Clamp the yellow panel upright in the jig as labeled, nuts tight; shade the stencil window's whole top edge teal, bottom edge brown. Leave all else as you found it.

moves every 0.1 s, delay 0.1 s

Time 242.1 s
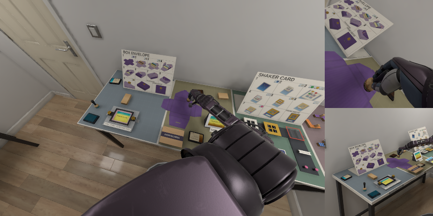C557 R548660371491595530487469594007t512526604i520546606m505547605r491536547l482535542e582607277 E471557

B491480515
B494487510
B497493505
hold
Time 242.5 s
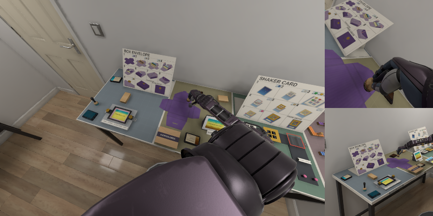C557 R548660371491595530487469594007t512526604i520546606m505547605r491536547l482535542e582607277 E471557

hold
hold
hold
hold
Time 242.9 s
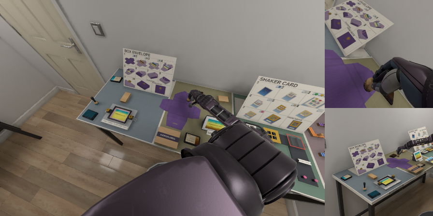C557 R549660371491595530487469594007t512526604i520546606m505547605r491536547l482535542e583607277 E471557

R512503514497507499500
R524505528493514499500
R531507537491519499500
R532507538491519499500t501511497i498493497m500496498
